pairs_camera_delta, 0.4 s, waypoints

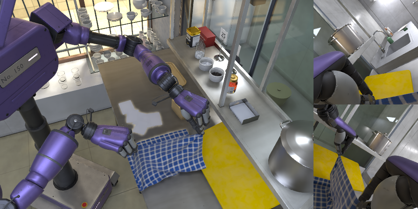R -122 241 1392, 46 64 61, 87 -17 -47, 0, tips 26 61 218, 30 83 218, 11 79 110, -18 75 98, -39 74 89. L 250 147 1480, 40 80 45, -63 -12 77, 0, tips 28 -65 219, 29 -88 219, 11 -79 109, -18 -75 97, -39 -73 89. Camera 1476, -1 -69 -73

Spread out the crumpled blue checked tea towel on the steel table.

R: position x=-18 y=+0 z=+79 rotation rx=+0.2 ry=+2.1 rz=+5.8 thumb thumb_x=+1 thumb_y=+15 thumb_z=-4 index index_x=+1 index_y=-7 index_z=-3 middle middle_x=+0 middle_y=+0 middle_z=+0 ring ring_x=+0 ring_y=+0 ring_z=+0 little little_x=+1 little_y=+0 little_z=+0 | L: position x=-18 y=+0 z=+78 rotation rx=+5.5 ry=+0.6 rz=+5.6 thumb thumb_x=+0 thumb_y=-18 thumb_z=-5 index index_x=+1 index_y=+11 index_z=-4 middle middle_x=+0 middle_y=+1 middle_z=+1 ring ring_x=+0 ring_y=-1 ring_z=-1 little little_x=+1 little_y=+0 little_z=+1
